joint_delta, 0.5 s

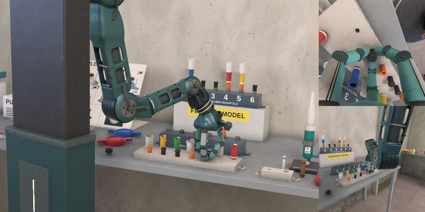R joints 16 4 101 -19 -70 -150, 441 -138 38, 0 0 -100, -71 70 0, 14, tips 0 -14 153, 13 7 153, -14 8 153. Torso joints 787. Base. Camera -1019 -1038 551, 78 59 -20, 61 -79 3

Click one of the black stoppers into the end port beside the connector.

R495543556506405471486t500517491i479488488m520489487 B500500500
